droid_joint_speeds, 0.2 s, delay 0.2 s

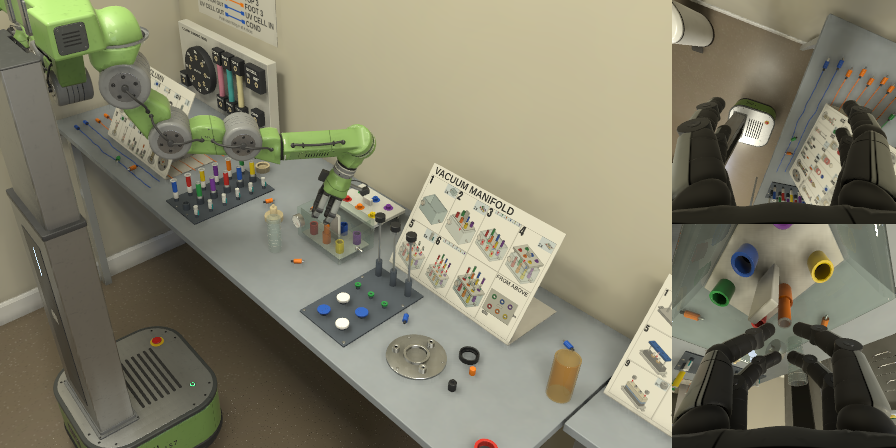R joints 25 28 39 20 131 142 -129, 502 -368 107, -31 26 -91, -65 -76 1, 19, tips 18 -17 146, 18 18 146, -18 11 144, -18 -11 144. L joints 85 11 79 26 113 156 -133, 121 686 284, 0 -1 -100, 95 32 0, 126, tips 18 74 147, 18 -74 147, -18 -74 147, -18 74 147. Torso joints 783. Base. Camera -469 -1647 1204, 51 64 -58, 78 -63 0

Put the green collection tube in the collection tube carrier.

[0.01, -0.12, 0.35, -0.09, -0.12, 0.24, -0.11, 0.84, 0.000, 0.000, 0.000, 0.000, 0.000, 0.000, 0.000, 0.000, 0.000, 0.000, 0.000, 0.000, 0.00, 0.00, 0.00, 0.00, 0.00, 0.00, 0.00, 0.00, 0.000, 0.000, 0.000, 0.000, 0.000, 0.000, 0.000, 0.000, 0.000, 0.000, 0.000, 0.000, 0.000, 0.000, 0.000, 0.00]
